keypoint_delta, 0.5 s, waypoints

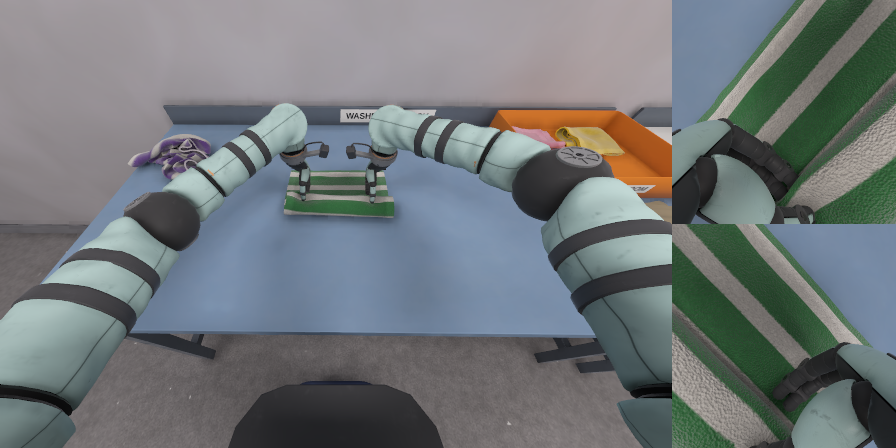R 96 446 433, -1 87 -49, 2 49 87, 41, tips 12 13 105, 18 67 106, 4 66 106. L -87 447 436, -1 86 -52, -2 -52 -86, 13, tips 13 -25 104, 17 -50 105, 3 -51 105. Base. Head 0 40. Camera 1277, 0 80 60, 100 0 0

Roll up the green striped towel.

R499479475503531532504513574t500491500i500507499m500508499 L500500500500502504500498496t500498499i500501499m500501500 B500500500
